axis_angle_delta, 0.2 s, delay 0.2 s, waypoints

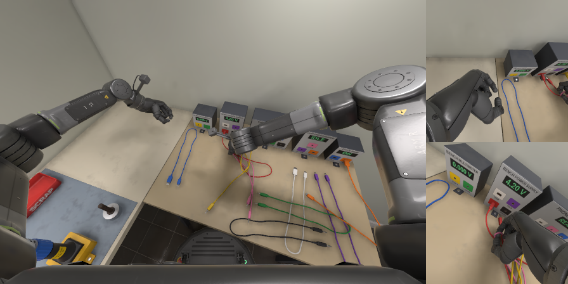R 473 -77 827, -1 15 -99, 96 -28 -5, 0, tips 17 38 107, 19 52 109, 6 43 73, -10 40 65, -21 39 59. L 566 187 912, -35 -57 -74, -93 13 34, 5, tips 17 -33 106, 18 -61 107, 6 -43 74, -10 -40 66, -22 -39 59. Base. Head 0 50. Camera 87 1 1382, 61 0 -79, 0 -100 0

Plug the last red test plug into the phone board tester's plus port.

right position: -1.4 2.4 -2.3; rotation: 0.00 0.01 1.00 19.1; thumb: 0.2 1.6 -1.1; index: 0.3 -1.5 -1.2; middle: 0.0 0.0 -0.7; ring: 0.0 0.0 -0.6; little: 0.1 0.1 -0.5
left position: 0.0 0.0 0.0; rotation: -0.11 -0.10 0.99 0.5; gripper: 0.5; thumb: 0.0 0.0 0.0; index: 0.0 0.0 0.0; middle: 0.0 0.0 0.0; ring: 0.0 0.0 0.0; little: 0.0 0.0 0.0
base: 0.0 0.0 0.0
